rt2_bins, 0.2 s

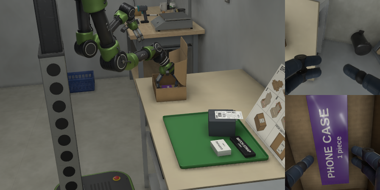R 483 70 842, 0 0 -100, -98 17 0, 70, tips 0 -44 145, 12 43 147, -12 43 147. L 418 422 1044, 39 0 -92, -1 100 0, 35, tips 0 26 129, 12 -26 130, -12 -25 131. Base. Camera -58 -1780 1589, 19 91 -38, 97 -23 -5

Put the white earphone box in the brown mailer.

0 128 128 134 128 128 128 108 128 126 128 128 130 128 128 130 128 128 128 128 128 128 128 184 128 128 128 128 128 128 128 128 128 128 128 128
